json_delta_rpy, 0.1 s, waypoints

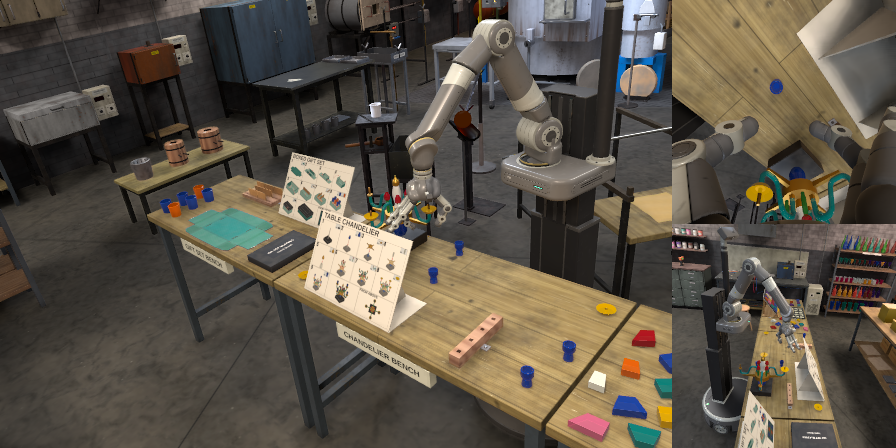R 522 -72 1093, 3 -1 -100, 86 -51 2, 61, tips 0 -43 169, 30 120 161, 0 41 171, -30 122 160. Base. Camera 1508 1206 1958, -40 -79 -46, -85 51 -14

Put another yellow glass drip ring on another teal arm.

{"arm": {"position": {"x": -23.3, "y": 75.7, "z": -1.8}, "rotation": {"roll": 0.3, "pitch": 0.3, "yaw": 0.6}, "thumb": {"thumb_x": 0.0, "thumb_y": -0.4, "thumb_z": 0.1}, "index": {"index_x": 0.0, "index_y": 4.5, "index_z": -4.3}, "middle": {"middle_x": 0.0, "middle_y": 0.1, "middle_z": -0.1}, "ring": {"ring_x": 0.0, "ring_y": 3.7, "ring_z": -3.6}}}
